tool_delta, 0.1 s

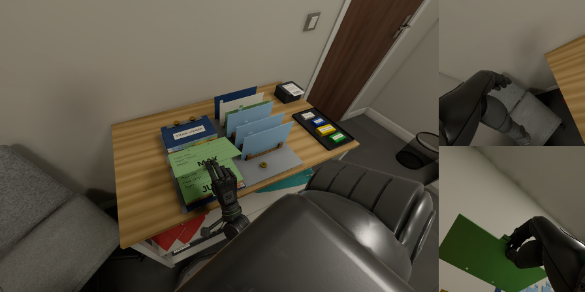R -31 496 329, -41 -7 91, 3 -100 -6, 0, tips 15 42 124, 23 55 126, 5 55 126, -10 43 56, -22 41 51. L -465 221 235, 0 100 0, 62 0 -79, 96, tips 15 12 123, 21 -106 124, 4 -106 125, -13 -107 122, -28 -104 102. Base. Head -38 50. Camera 663, 0 77 64, 100 0 0

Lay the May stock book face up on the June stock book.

R499474474500500499500t503517493i498489496m500490495r500500500l500500500 L500500500500500500500 B500500500
